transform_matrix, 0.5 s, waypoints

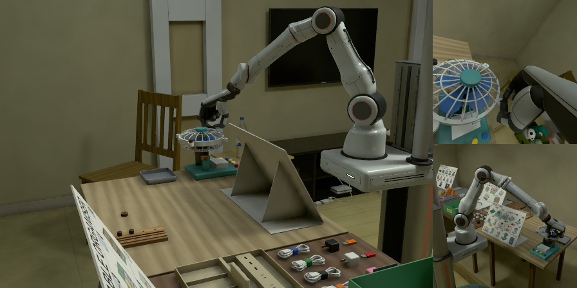R 517 -474 174, 10 3 -99, 76 -65 5, 0, tips 24 49 154, 26 79 157, 9 62 101, -14 57 90, -30 56 81. Base. Camera 1097 1403 631, -29 -92 -26, -95 31 -1
matrix: 0.641 0.762 0.099 0.517 0.763 -0.646 0.033 -0.474 0.089 0.054 -0.995 0.174; gripper: 0.000; thumb: 0.024 0.049 0.154; index: 0.026 0.079 0.157; middle: 0.009 0.062 0.101; ring: -0.014 0.057 0.090; little: -0.030 0.056 0.081
base: 0.000 0.000 0.000

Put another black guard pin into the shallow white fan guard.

matrix: 0.640 0.762 0.099 0.517 0.763 -0.646 0.033 -0.474 0.089 0.054 -0.995 0.174; thumb: 0.025 0.053 0.153; index: 0.026 0.075 0.155; middle: 0.009 0.062 0.093; ring: -0.014 0.058 0.083; little: -0.030 0.058 0.076
